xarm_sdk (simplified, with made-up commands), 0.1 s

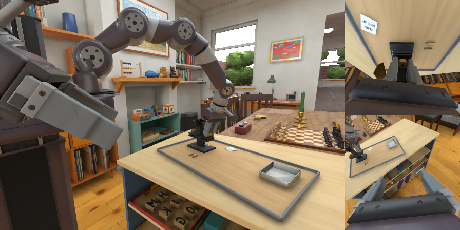R 372 52 277, 36 70 -62, 88 -47 -3, 94. L 223 619 98, -37 8 -93, -37 -93 7, 26. Base. Camera 586 -56 326, -65 74 -18, 76 65 -3
right.set_servo_cartesian([371.7, 52.3, 277.1, -177.1, -52.0, 59.5])
right.set_gripper_position(850)
left.set_servo_cartesian([223.5, 618.6, 98.3, 175.6, 21.6, -23.5])
left.set_gripper_position(231)
base.move(0.0, 0.0, 0.0)

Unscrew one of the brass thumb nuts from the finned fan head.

right.set_servo_cartesian([371.6, 52.5, 277.0, -177.1, -52.0, 59.5])
left.set_servo_cartesian([223.5, 619.1, 98.3, 179.0, 21.8, -14.3])
left.set_gripper_position(220)
base.move(0.0, -0.2, 0.0)
